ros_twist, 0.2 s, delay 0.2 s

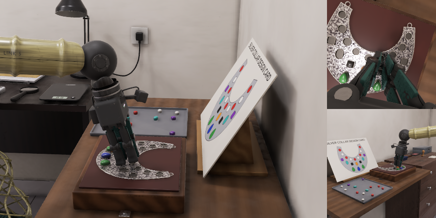R 831 -406 920, 25 4 -97, 17 -99 0, 13. Base. Camera 1123 -1292 1380, -21 91 -35, 97 23 1

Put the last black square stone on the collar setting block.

twist: {linear: {x: -0.002, y: 0.000, z: -0.002}, angular: {x: 0.00, y: 0.00, z: 0.00}}
gripper: {position: 0.023}
cmd_vel: {linear: {x: 0.000, y: 0.000}, angular: {z: 0.00}}
